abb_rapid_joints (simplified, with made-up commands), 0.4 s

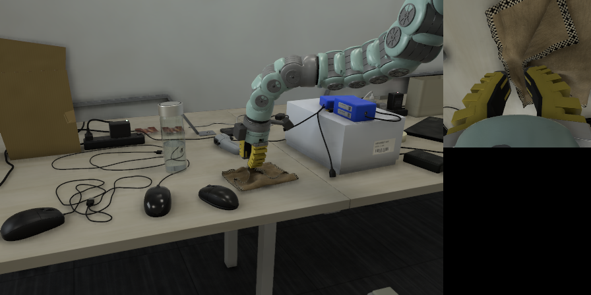R joints -72 4 28 17 43 -27 -30, 577 186 46, 24 -1 -97, -97 9 -24, 20. Torso joints 665. Camera -242 732 437, 82 -46 -35, -49 -87 0
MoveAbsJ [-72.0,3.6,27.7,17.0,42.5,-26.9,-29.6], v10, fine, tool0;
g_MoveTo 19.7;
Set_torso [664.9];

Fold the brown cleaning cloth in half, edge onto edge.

MoveAbsJ [-66.0,4.2,26.8,19.5,44.5,-30.7,-13.6], v80, fine, tool0;
g_MoveTo 18.0;
